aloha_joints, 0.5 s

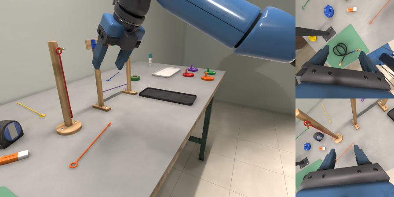R joints 23 -8 125 -7 -84 -151, 444 -398 227, 45 -32 -83, -76 -63 -17, 58. L joints -28 37 79 1 -103 130, 608 -72 289, 19 -13 -97, -96 -21 -16, 94. Torso joints 801. Base. Camera 342 81 327, -1 -92 -39, -100 1 0
[-0.490, 0.653, 1.377, 0.023, -1.800, 2.273, 1.00, 0.400, -0.140, 2.185, -0.118, -1.468, -2.639, 0.62, 0.801, 0.000, 0.000, 0.000]

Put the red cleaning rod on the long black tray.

[-0.490, 0.653, 1.378, 0.023, -1.800, 2.274, 1.00, 0.227, -0.091, 2.027, -0.291, -1.155, -2.758, 0.62, 0.801, 0.000, 0.000, 0.000]
